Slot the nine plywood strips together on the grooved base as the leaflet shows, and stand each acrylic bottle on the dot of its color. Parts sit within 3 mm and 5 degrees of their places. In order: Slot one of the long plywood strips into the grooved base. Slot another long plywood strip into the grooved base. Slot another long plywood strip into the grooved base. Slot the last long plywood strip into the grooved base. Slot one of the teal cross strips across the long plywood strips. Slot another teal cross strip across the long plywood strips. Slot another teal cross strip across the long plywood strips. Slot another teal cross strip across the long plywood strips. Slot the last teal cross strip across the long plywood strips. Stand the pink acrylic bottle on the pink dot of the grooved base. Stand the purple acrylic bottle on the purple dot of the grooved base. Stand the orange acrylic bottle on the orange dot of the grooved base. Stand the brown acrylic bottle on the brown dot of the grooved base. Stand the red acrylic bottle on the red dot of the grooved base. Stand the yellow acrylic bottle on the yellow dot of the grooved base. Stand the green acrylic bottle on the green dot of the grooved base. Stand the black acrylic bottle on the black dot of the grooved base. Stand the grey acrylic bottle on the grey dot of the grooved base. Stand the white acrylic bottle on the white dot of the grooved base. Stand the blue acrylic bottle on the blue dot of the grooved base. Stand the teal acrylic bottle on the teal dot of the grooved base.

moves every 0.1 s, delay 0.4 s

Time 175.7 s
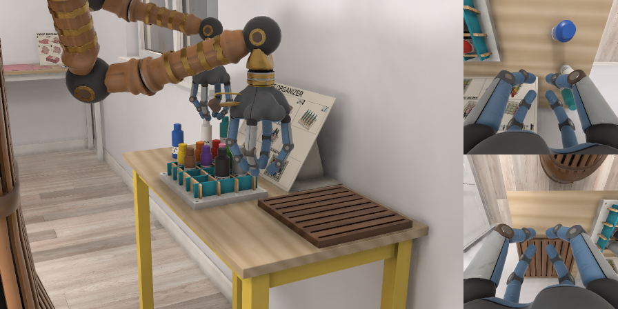C515 R515586539500600500534500594037t500472679i528500679m500528679r472500679e417541562 L481592709500600499406500534036t500528679i528500679m500472679r472500679e382492717

L496500512
hold
hold
hold
hold
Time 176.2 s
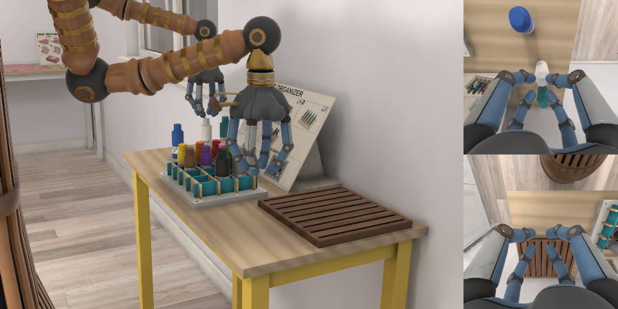C515 R515586539500600500534500594037t500472679i528500679m500528679r472500679e417541562 L476594730500600499406500534036t500528679i528500679m500472679r472500679e377490719

hold
L499508498
L499516498e507507497
L499518498
L499514498
L499508498
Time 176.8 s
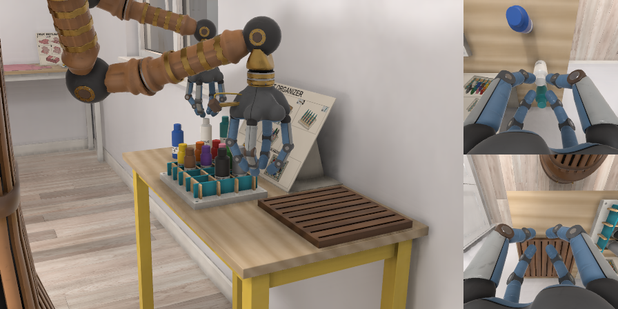C515 R515586539500600500534500594037t500472679i528500679m500528679r472500679e417541562 L476594730500600500406500533036t500528679i528500679m500472679r472500679e377490719

hold
hold
hold
hold
hold
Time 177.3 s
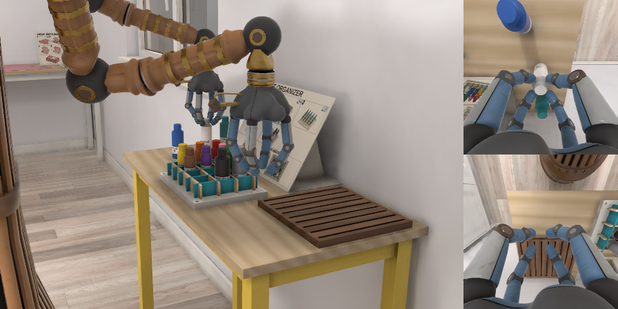C515 R515586539500600500534500594037t500472679i528500679m500528679r472500679e417542562 L476602730500600500406500533036t500528679i528500679m500472679r472500679e379494717

Lt500495500i495500500m500506500r504500500
hold
Lt500495500i494500500m500506500r505500500
Lt500495500i494500499m500506499r505500500
Lt500495500i494500499m500506499r505500500
Lt500495500i494500500m500501499r505500500
Lt500498499i499500499m500503499r501500499
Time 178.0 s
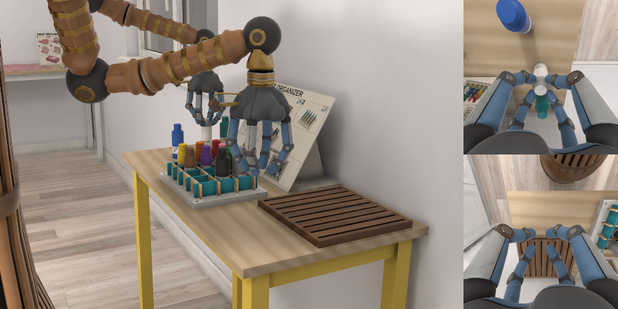C515 R515586539500600500534500594037t500472679i528500679m500528679r472500679e417542562 L476602730500600500406500533029t500524679i525500679m500475679r474500679e379494717

Lt500494497i492500496m500510495r508500496
Lt500490494i485500491m500518491r515500492
Lt500486492i480500489m500522488r519500489
L499494497i481500489
L499485495
L500477485
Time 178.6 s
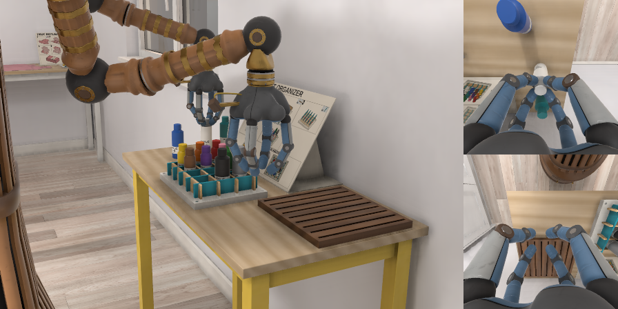C515 R515586539500600500534500594037t500472679i528500679m500528679r472500679e417542562 L476602730500600500406500533022t500520679i521500679m500478680r478500679e379494717

L501474469r517500490e498491504
L501475457e500493503
L502477451e502497501
L502478448e505499500
L502479447e507499500
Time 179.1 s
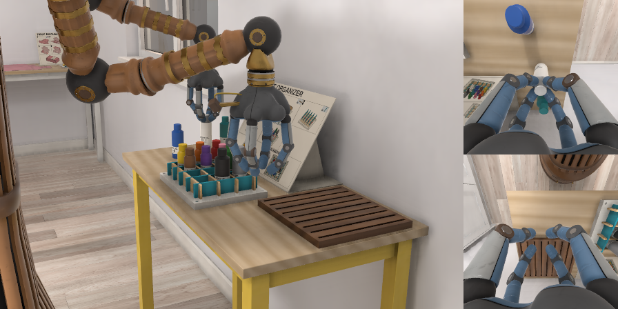C515 R515586540500600500534500594037t500472679i528500679m500528679r472500679e417542562 L476596727500600500406500533020t500519679i520500679m500479679r480500678e377492718

L501480448e510500500
L501480448e513502499
L501480447e515503498
L501480447e518503497
L502482447e522504496
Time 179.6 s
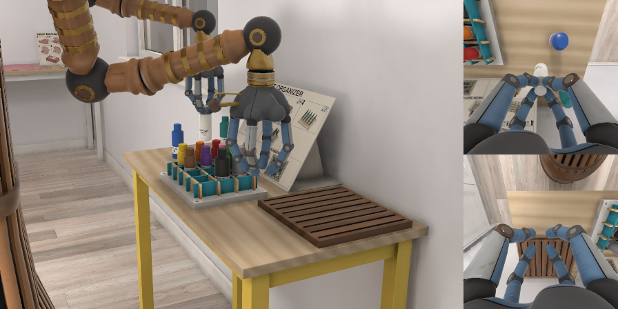C515 R515586539500600500534500594037t500472679i528500679m500528679r472500679e417541562 L477585704501600501406500533020t500519679i520500679m500479679r480500678e376489719

L502483447e525505495
L502485446e528507493
L502487445e530510490
L502490444e532511488
L501493444e533512486
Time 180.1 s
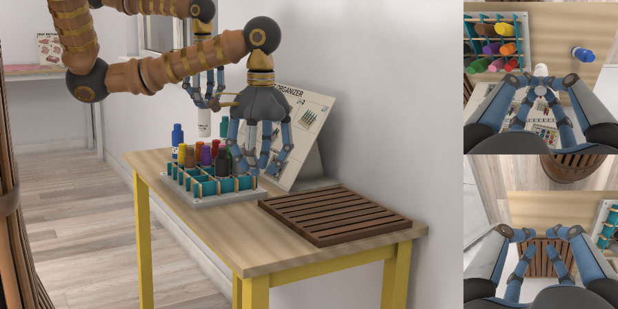C515 R515586539500600500534500594037t500472679i528500679m500528679r472500679e417541562 L477574673501600501406500533020t500519679i520500679m500479679r480500678e384490718

L499497445e533514483
L498501444e532517480
L498506445e532518477
L499511446e532520474
L502518449e530521472
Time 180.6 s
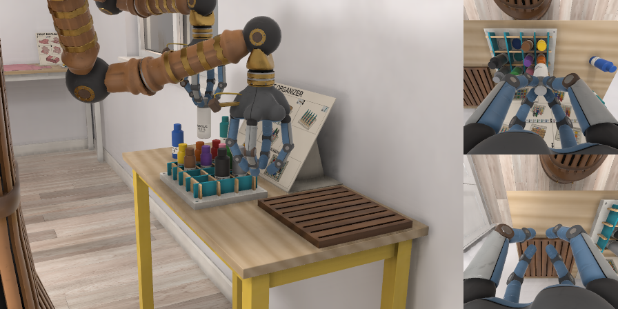C515 R515586539500600500534500594037t500472679i528500679m500528679r472500679e417541562 L478568643500600500406500533020t500519679i520500679m500479679r480500678e401496712

L506524453e527521470
L506526463e519517475
L504523477
L502515490
L500506497
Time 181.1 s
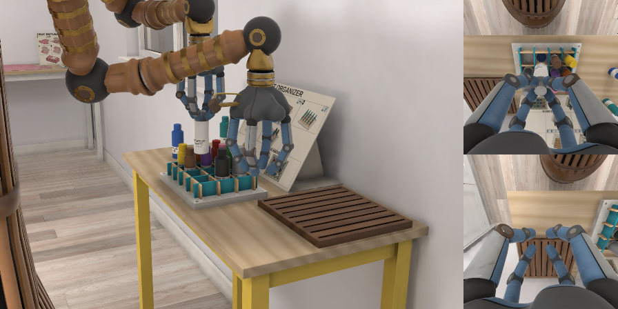C515 R515586539500600500534500594037t500472679i528500679m500528679r472500679e417541562 L478573614500600501406500533020t500519679i520500679m500479679r480500678e418506699

Lt500488493i482499489r517500491
hold
L499499499
L499502499499500500500
L498506499499500499500
